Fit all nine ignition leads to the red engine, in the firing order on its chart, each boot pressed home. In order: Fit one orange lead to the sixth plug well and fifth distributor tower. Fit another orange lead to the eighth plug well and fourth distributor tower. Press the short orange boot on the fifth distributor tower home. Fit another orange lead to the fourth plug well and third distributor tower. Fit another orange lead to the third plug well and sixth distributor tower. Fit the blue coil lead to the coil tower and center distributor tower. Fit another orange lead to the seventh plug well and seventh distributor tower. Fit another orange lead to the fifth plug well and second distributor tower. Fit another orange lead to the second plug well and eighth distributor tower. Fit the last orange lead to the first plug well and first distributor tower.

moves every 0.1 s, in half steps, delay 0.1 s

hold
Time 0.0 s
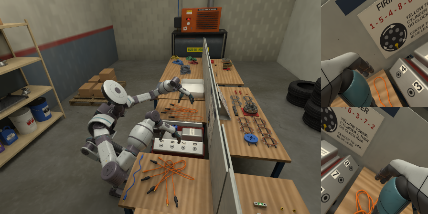C531 R508730502500600500598500481119t521486652i530630654m506630655e421718418 L558733649500600500402499518119t522514652i530370654m506370654e467744719

hold
Li501500500m501500500
Li503500500m502500500
Lm503500500
Li503500500
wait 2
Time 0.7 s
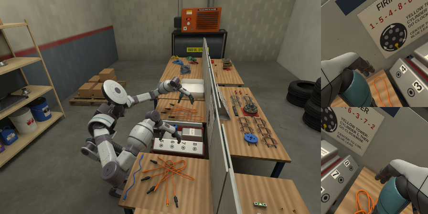C531 R508730502500600500598500481119t521486652i530630654m506630655e421718418 L558733649500600500402499518119t522514652i534371654m509370654e467744719

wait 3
Ri501500500m501500500
Ri503500500m502500500
Rm503500500
Ri503501500
hold
hold
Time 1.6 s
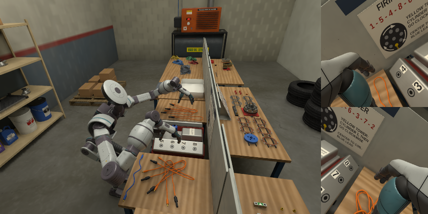C531 R508730502500600500598500481119t521486652i533630654m509630655e421718418 L558733649500600500402499518119t522514652i534371654m509370654e467744719

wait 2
R500496500 L500496500
R500486500e504500504 L500486500e502496494
R498474500e506494506 L498472500e504488490
R498462500e506484506 L498460500e504478488
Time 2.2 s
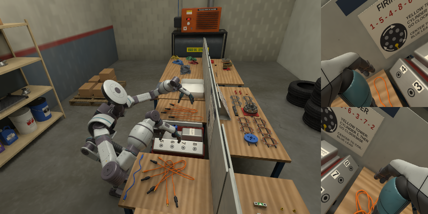C531 R508728502500600500598500481119t521486652i534630654m509630655e422718419 L558731649500600500402500518119t522514652i534371654m509370654e467743718

R498454500e506476508 L498454500e506472486
R500442500e506466508 L500444500500500498500e506464486
R500450500e502464506 L500450500e504464488
R500458502e500464504 L500458500e502464492
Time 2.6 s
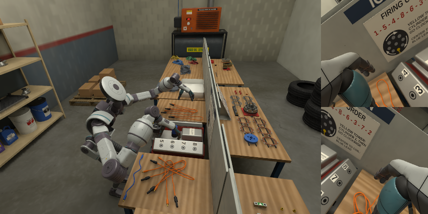C531 R507717502500600500598500481119t521486652i534630654m509630655e423711421 L558720649500600500402500518119t522514652i534371654m509370654e469736716

R500464500e498468504 L500464500e500466494
R500462500500500498500e500468504 L500460500e500464494
R500460500e498466504 L500460500e500466494
R500458500e500464504 L500458500e502466492
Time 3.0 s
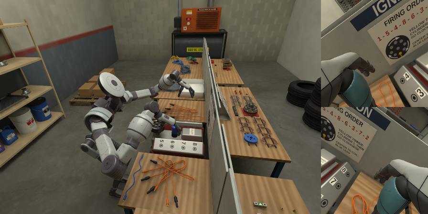C531 R507709502500600500598500481119t521486652i534630654m509630655e422704421 L557711649500600500402500518119t522514652i534371654m509370654e469729714

R500460500e500464504 L500460500e502466492
R500462500e500466504 L500460500e500464494
R500460498e500464504 L500460500e500464494
R500460498e498464504 L500460500e498464494
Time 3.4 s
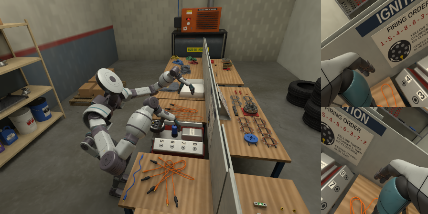C531 R507701502501600500598499481119t521486652i534630654m509630655e422696422 L557703649500600500402500518119t522514652i534371654m509370654e469721713

R500460500e498460504 L500460500e498462494
R500458502e498458504 L500458500e498460494
R500456502e498458504 L500458500e500460494
R500460500e498462504 L500462500e498464494
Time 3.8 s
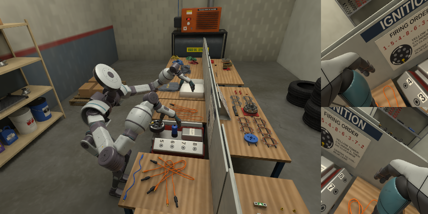C531 R507692502501600500598499481119t521486652i534630654m509630655e422688423 L557694649500600500402500518119t522514652i534371654m509370654e469713712

R500464500e496464504 L500464500e498466492
R502470500e494466504 L502470500e494468494
R502482500500500502500e492470504 L502482498e492472496
Re494486502 L502496498500500502500e496488494
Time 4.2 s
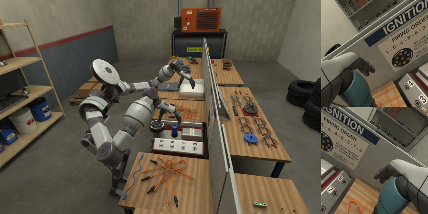C531 R507684502501600500598499481119t521486652i534630654m509630655e420681424 L558687649500600500402500518119t522514652i534371654m509370654e468706710

R502502500 L500504500e500502494
R502504498
hold
hold
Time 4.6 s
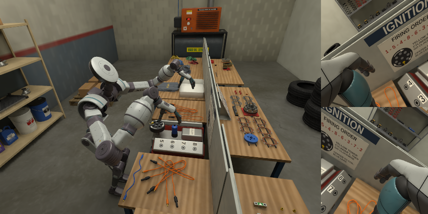C531 R508685502499600500598501481119t521486652i534630654m509630655e420681424 L558687649499600500402499518119t522514652i534371654m509370654e467707710

hold
B498502500
B494508500
B488515499
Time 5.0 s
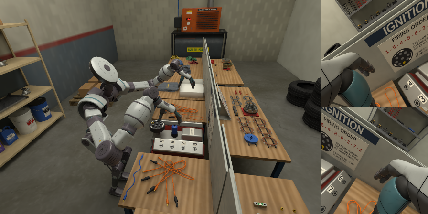C531 R507685502500600500598500481119t521486652i534630654m509630655e419681425 L557687649499600500402499518119t522514652i534371654m509370654e467707711

B482522499
B477528499
R494494508 B474532499
B473534498
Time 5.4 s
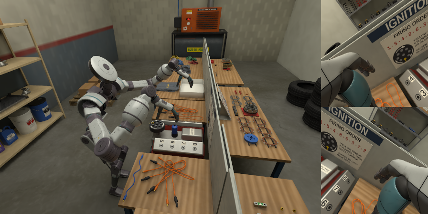C531 R501685513500600500598500481119t521486652i534630654m509630655e412681437 L552687660499600501402499519119t522514652i534371654m509370654e461707723

B473535498
B474533498
B476530498
B480525499
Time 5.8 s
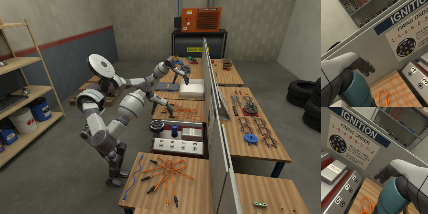C531 R492685529500600500598500481119t521486652i534630654m509630655e403681453 L543687676499600500402499519119t522514652i534371654m509370654e453707738

B485519499
B490512500
hold
hold
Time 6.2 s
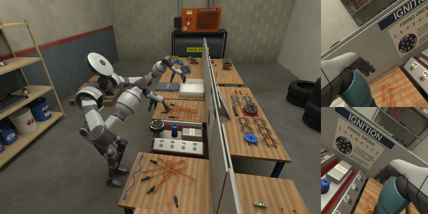C531 R487684538500600500598500480119t521486652i534630654m509630655e399681459 L539687684500600500402500519119t522514652i534371654m509370654e450707745

hold
R502508492512498504500t500503501i500496501m500497500 L489488472504508492500t500497501i500506501m500504500 B499501500
R500510490522498507500t500506501i500493501m500493500 L474474447507516484500t500494501i500510501m500507500
R499514484530496509500t500509501i500490501m500490500 L460462427511522478500t500490501i500512500m500510500
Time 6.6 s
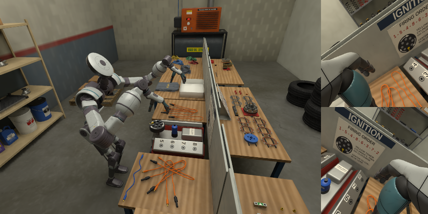C531 R488686536498600505598503481119t521488652i534628654m509629654e397682458 L538686680503600502403503523119t522512652i534374655m509372654e451707744

R499516478536496509500t500511501i500490500m500489500 L457456415511524476500t500489501i500510500m500510500
R503524474540496511500t500511500i500490500m500489500 L457456405513526474500t500489500i500510500m500511500
R505524474540496511500t500511500i500490500m500489500 L459462405513528474500t500490500i500510500m500511500
R505522480538494511500t500510500i500490500m500489500 L459470409511528476500t500489500i500511500m500511500
